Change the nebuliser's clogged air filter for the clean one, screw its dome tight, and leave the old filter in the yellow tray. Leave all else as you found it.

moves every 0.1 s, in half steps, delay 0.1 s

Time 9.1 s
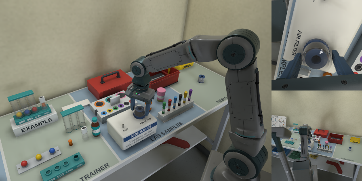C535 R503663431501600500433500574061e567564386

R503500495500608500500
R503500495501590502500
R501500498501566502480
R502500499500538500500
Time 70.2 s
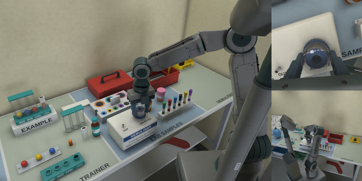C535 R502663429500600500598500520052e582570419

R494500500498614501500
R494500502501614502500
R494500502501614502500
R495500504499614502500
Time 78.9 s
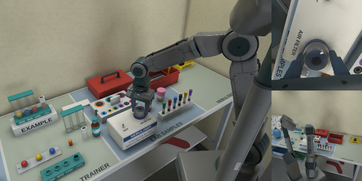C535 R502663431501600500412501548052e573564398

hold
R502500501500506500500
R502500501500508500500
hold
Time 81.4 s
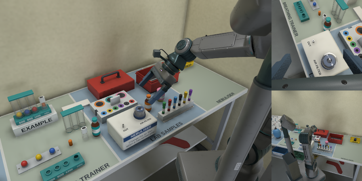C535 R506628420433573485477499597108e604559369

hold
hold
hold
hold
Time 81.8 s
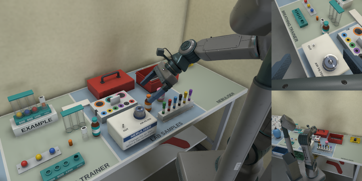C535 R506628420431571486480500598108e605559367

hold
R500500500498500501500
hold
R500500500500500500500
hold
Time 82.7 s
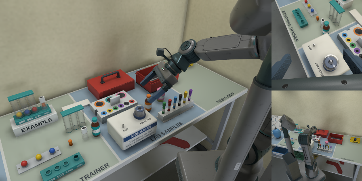C535 R506628420431571486480500598108e605559368

hold
hold
hold
hold
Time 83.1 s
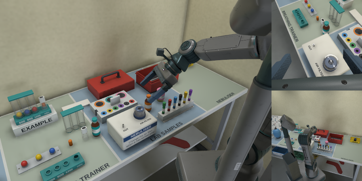C535 R506628420431571486480500598108e605559368

done
